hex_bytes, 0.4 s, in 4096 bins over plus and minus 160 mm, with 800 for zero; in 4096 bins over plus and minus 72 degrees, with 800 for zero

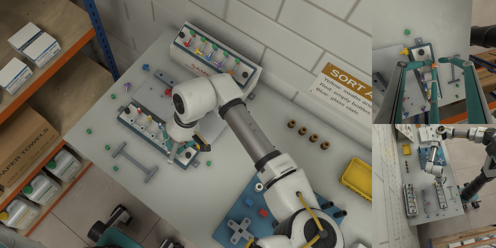R -31 938 299, -17 98 -10, -96 -18 -19, 17, tips 0 -11 199, 18 10 199, -12 7 200. Base. Camera 1006, 0 92 38, 100 0 0

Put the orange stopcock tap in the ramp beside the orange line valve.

7D47E98107D38C2822FD4800800800800800800800800800800800800
